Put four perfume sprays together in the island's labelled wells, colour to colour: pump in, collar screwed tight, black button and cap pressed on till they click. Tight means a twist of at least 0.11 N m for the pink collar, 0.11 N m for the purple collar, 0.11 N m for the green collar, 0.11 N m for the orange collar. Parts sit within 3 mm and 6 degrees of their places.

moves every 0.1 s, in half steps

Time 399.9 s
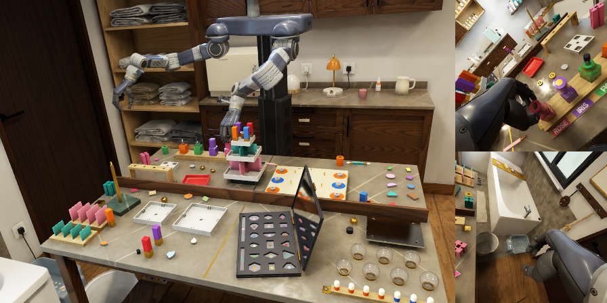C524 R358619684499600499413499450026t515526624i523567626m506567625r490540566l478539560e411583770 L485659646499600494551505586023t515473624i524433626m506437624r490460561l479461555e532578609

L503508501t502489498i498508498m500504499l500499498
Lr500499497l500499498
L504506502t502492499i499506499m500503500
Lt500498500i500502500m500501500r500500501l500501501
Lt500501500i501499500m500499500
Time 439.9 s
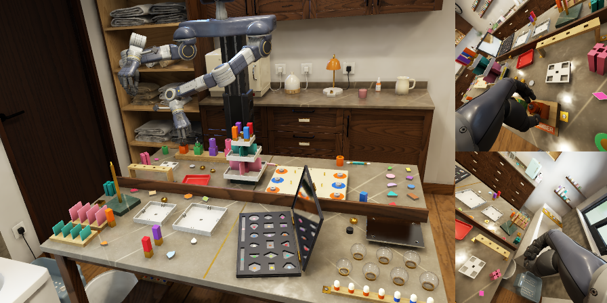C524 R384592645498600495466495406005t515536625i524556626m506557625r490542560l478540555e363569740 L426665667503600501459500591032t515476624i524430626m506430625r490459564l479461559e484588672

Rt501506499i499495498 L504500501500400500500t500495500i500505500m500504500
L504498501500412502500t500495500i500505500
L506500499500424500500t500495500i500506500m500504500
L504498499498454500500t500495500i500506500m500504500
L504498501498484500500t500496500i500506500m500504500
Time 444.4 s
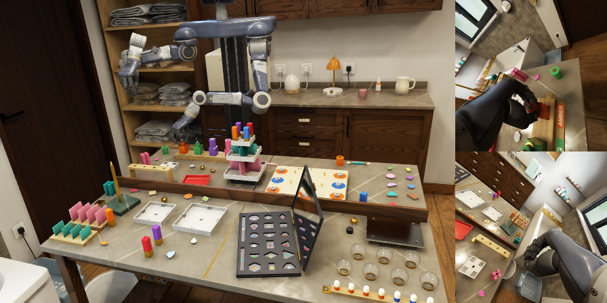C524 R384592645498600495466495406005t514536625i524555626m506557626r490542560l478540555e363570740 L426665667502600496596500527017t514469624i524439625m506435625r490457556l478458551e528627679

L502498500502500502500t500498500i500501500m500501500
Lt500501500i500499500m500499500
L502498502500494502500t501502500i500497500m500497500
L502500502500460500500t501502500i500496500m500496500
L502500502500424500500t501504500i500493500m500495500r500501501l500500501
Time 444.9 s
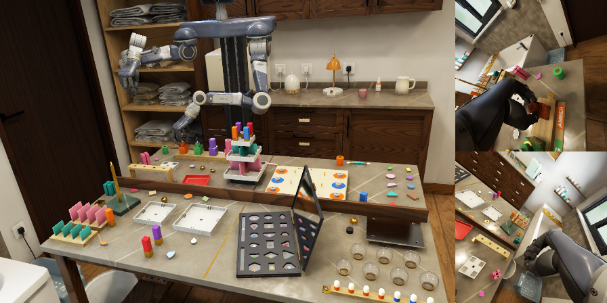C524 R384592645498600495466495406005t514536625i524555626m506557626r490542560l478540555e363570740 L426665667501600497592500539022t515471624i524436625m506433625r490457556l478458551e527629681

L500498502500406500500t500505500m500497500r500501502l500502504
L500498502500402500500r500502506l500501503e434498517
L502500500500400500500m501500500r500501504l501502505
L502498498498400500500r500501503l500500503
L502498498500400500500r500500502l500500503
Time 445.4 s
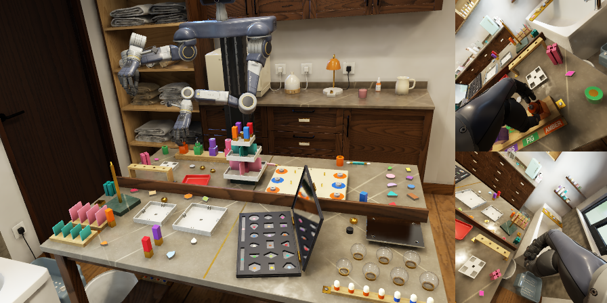C524 R384592645498600495466495406005t514536625i524555626m506557626r490542560l478540555e363570740 L426665667503600500526500597031t515476624i524430625m506430625r490459561l478460556e509629687

L502498500500402500500t500496500i500505500m500504500r500500505l501501504e407464517
L502498502500402498500r500500505l501501503
L504496501500408498500t500496500i500505500m500505500
L505498503500444500500t500496500i500506500m500505500
L502498502500480500500i500505500m500505500
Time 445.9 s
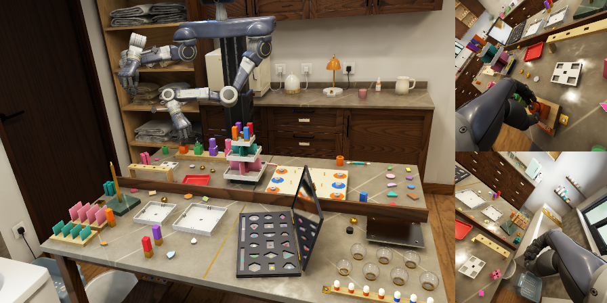C524 R384592646498600495466495406005t514536625i524555626m506557626r490542560l478540555e363570739 L426665667503600502448500586022t515472624i524436626m506435625r490460566l479461560e489620693

Lt500497500i500506500m500505500
L504500501500510500500i500502499m500501499
L502500502500548502500t501490497i499504498m500503498r500500498l500500498
L500500502500588502500t502483495i499506497m499505497r500500497l501500497e575538471
L502500502498606500500t502483494i498507497m499507497
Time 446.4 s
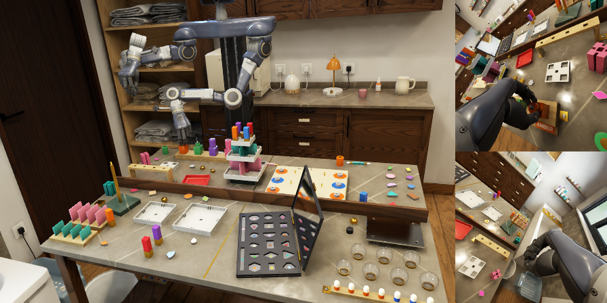C524 R384592646498600495466495406005t514536625i524555626m506557626r490542560l478540555e363570739 L426665667503600501479499598018t515470624i524438625m506437625r490460565l479461558e497624690

L505500503498608500500t501484495i498509497m500508497r500500497l501499497
L505498503500608500500r500500497e596528481
L503498503500608500500l500500498
L503498503498610500500r500500497l500500498e582508482
L503498503498608502500
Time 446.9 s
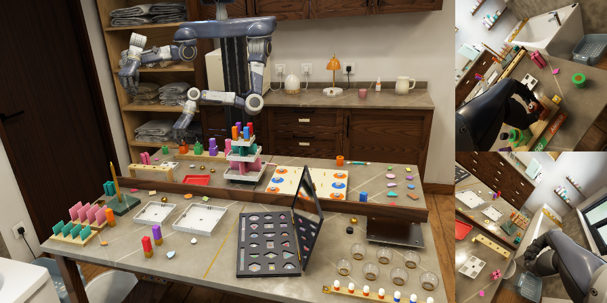C524 R384592645498600495466495406005t514536625i524555626m506557626r490542560l478540555e363570740 L426665667503600497573500569017t515469624i523438625m507437625r490460561l479460555e521630684

L502500502500604502500r500500497l500499498
L504500499500602500500
L504500499500598500500
L504500499500596500500r499499498l500499498
L504500499502596500500
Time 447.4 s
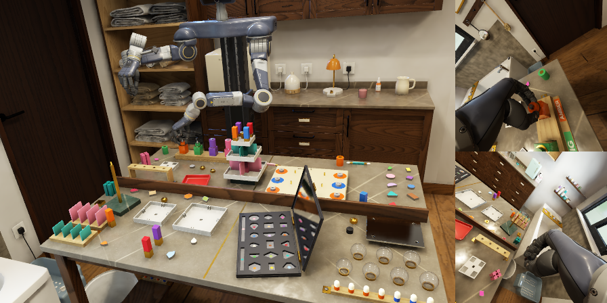C524 R384592645498600495466495406005t514536625i524555626m506557626r490542560l478540555e363570740 L427665667500600496598500481017t515469624i523438625m507437625r490460558l479459552e528622673

L502498500502598500500
L500498500500600500500r500498499
L500498502500604502500
L500498502500606502500
L500498502500600502500
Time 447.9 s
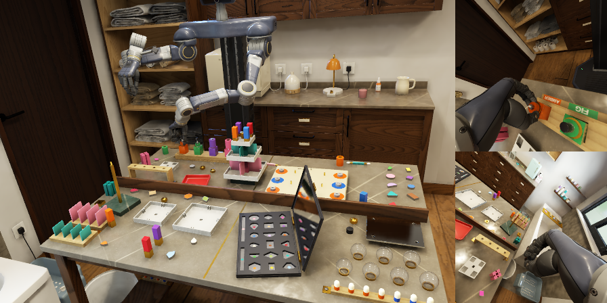C524 R384592645498600495466495406005t514536625i524555626m506557626r490542560l478540555e363570740 L427665667497600498541500409017t515469624i523438625m507437625r490457556l478459551e507608667

L502498502500590500500
L503498503500558500500
L503498503
L506498501498504500500
hold
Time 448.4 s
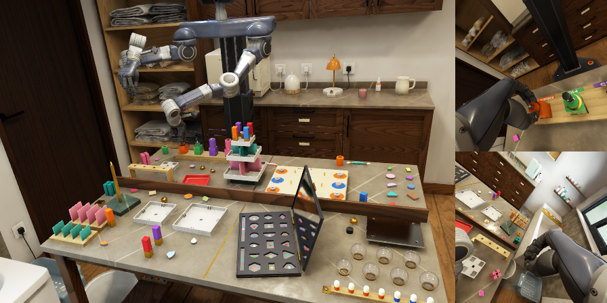C524 R384592646498600495466495406005t514536625i524555626m506557626r490542560l478540555e363570740 L426665667496600500499500400017t515469624i523438625m507437625r490457556l478459551e492600671

hold
hold
hold
Lt500492498i500505499m500505499
L502498502500498500500t500499500i500501500m500501500
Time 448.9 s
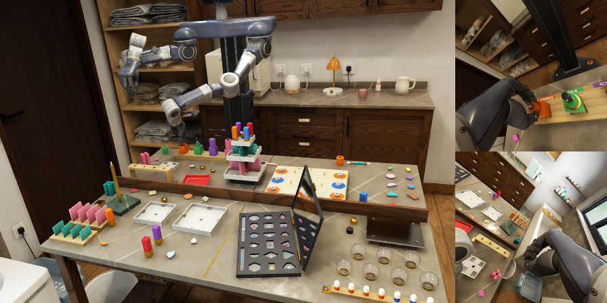C524 R384592646498600495466495406005t514536625i524555626m506557626r490542560l478540555e363570740 L426665667496600500499500400017t515469624i524438625m507437625r490457556l478459551e492600671

Lt500501500i500499500m500499500
L505500503500494500500t500502500i499497500m500497500
L505500503500464500500t500503500i499496500m500496500e549520479
L504500501500430500500t500505500i500494500m500495500r500501502l500501501
L506500501500408500500t500505500r500501504l500501503
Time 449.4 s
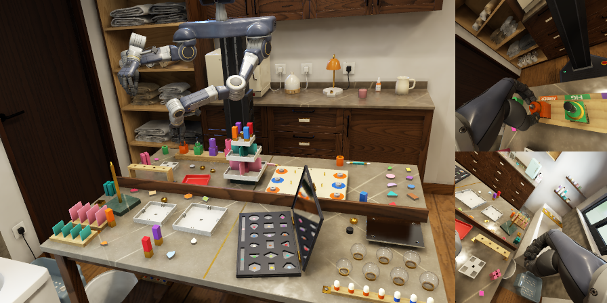C524 R384592646498600495466495406005t514536625i524555626m506557626r490542560l478540555e363570740 L426665667497600499518499402024t515473624i523434625m507433626r490457556l478459551e502605667

L505498503500396502500t500503500l500501503e611560494
L503496503500394502500r500501506l501501506
L501496506500398502500i500499500l500500504
L499498506500402500500r500500504l500500503
L499498504502406500500r500500502l500500502
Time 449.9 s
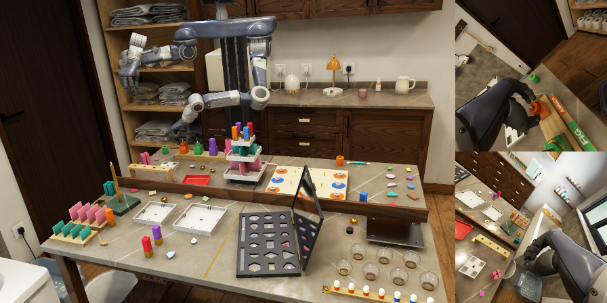C524 R385592646498600495466495406005t514536625i524555626m506557626r490542560l478540555e363570740 L427665667499600496594499466032t515477624i524430625m507430626r490459563l478460557e526619670

L498498502502408502500r500500502
L500498502500408502500
L502498500500406500500l501500501
L502498500500400498500r500501501
L502500500500394498500l501501501e443514531
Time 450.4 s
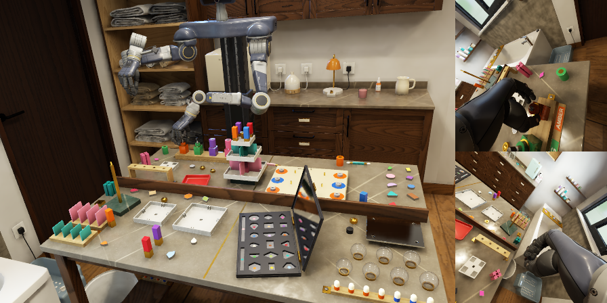C524 R384592645498600495466495406005t514536625i524555626m506557626r490542560l478540555e363570740 L426665667501600498586500551032t515477624i524430625m507430626r490459565l479460559e525629681

L502502500500390498500
L502500498500390498500
L502500500500390498500e401476516
L502500500500390498500t500499500i500502500m500502500
L504498499500390498500t500496500i500505500m500506500
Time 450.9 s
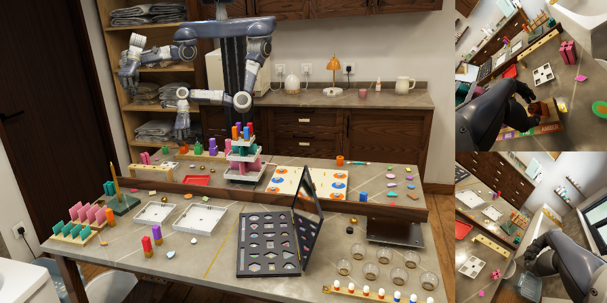C524 R384592645498600495466495406005t514536625i524555626m506557626r490542560l478540555e363570740 L426665667502600500511499599032t515477624i524430625m507430626r490460566l479461560e503626687

L505498503500392498500i500505500
L503498505500422498500t500496500i500505500m500506500
L503498503500466500500t500497501i500505500m500506500
Lt500497501i500505500m500501500
L504498501500502500500t500501500i500505500
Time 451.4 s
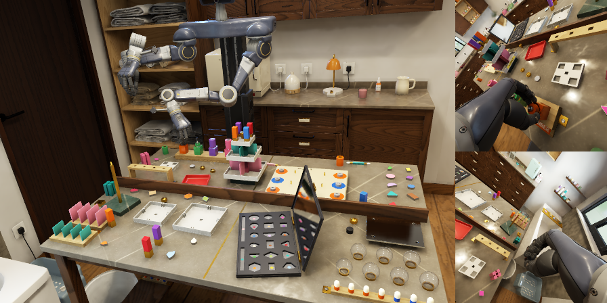C524 R384592645498600495466495406005t514536625i524555626m506557626r490542560l478540555e363570739 L426665667502600502447500585021t515473625i524438626m507436626r490460566l479461560e489619692

L502500502500534500500i500505500e525510484
L500500502500578500500i500506500
L502500502500604500500i500506500
L505498503500608500500i500506500
L505498503498608500500t500497499i500503499m500502499e597528476
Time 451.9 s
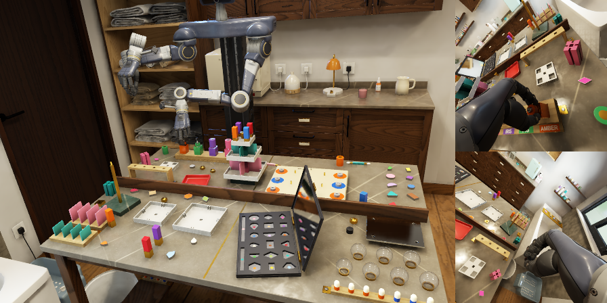C524 R384592645498600495466495406005t514536625i524555626m506557626r490542560l478540555e363570739 L426665667503600500503499600019t515474624i524444626m507436626r490460566l479461560e506627687

L503500503498610500500t500490498i499504498m499505498r500499499l500499499
L503502503500610500500t500488498i499504498m499505498r500500497l500500497e585510479
L503500503500608500500t500489498i499504498m499506498
L504498501500606502500t499491498i499504499m500508498r500500497l500500497
L504500499500602502500t499491498i499504499m500509497r500500497l501500497e539468452
